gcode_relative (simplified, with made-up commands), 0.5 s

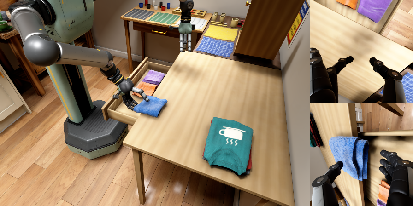R 559 -174 811, 69 1 -73, -73 0 -69, 92, tips 0 -56 145, 23 54 147, 0 54 147, -23 55 146. L 662 253 941, 10 -18 -98, -32 92 -20, 40, tips 0 30 145, 23 -101 131, 0 -28 147, -23 -102 129. Base. Camera 905 -811 1508, -27 66 -70, 92 38 1

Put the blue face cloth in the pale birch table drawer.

T1 G91 G1 X28.8 Y-0.5 Z-4.1 A0.0 B0.0 C0.0 S93.7
T2 G91 G1 X0.0 Y0.0 Z0.0 A0.0 B0.0 C0.0 S39.8
